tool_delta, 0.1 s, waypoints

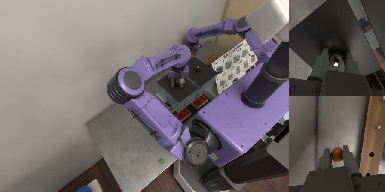R 276 900 965, 17 96 22, 78 1 -63, 27. L 91 697 522, 0 100 -1, 99 0 -13, 37. Base. Camera 1004, -11 83 54, 99 13 0

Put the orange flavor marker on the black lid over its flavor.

R487502446499500500496 L500500494500501500511 B500500500
